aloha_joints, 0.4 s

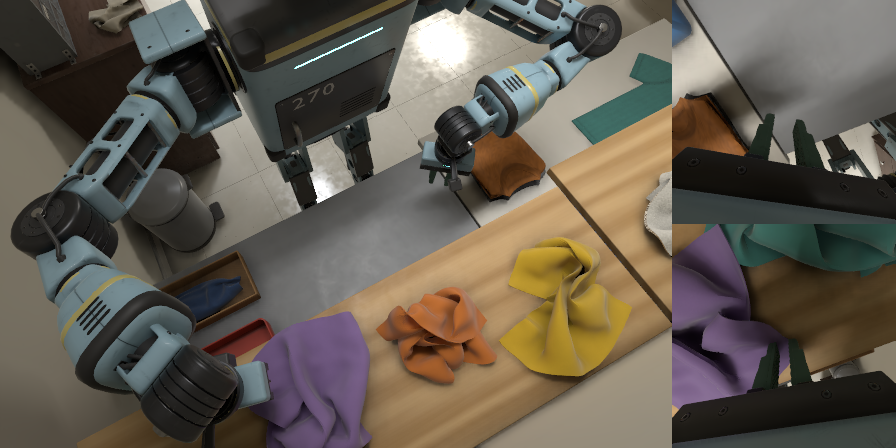R joints 115 51 -89 77 95 -102 40, 531 -388 393, 1 0 -100, -24 -97 0, 14. L joints 83 47 -100 133 64 -82 49, 282 171 130, 0 0 -100, -65 -76 0, 26. Torso joints 499. Base. Camera 610 -234 1045, -35 13 -93, 47 88 -6
[1.446, 0.812, -1.746, 2.329, 1.108, -1.437, 0.863, 0.23, 2.004, 0.893, -1.552, 1.335, 1.657, -1.781, 0.691, 0.13, 0.499, 0.000, 0.000, 0.000]

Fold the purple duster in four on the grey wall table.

[1.448, 0.812, -1.745, 2.329, 1.110, -1.438, 0.863, 0.23, 2.001, 0.895, -1.552, 1.338, 1.657, -1.778, 0.691, 0.05, 0.498, 0.000, 0.000, 0.000]
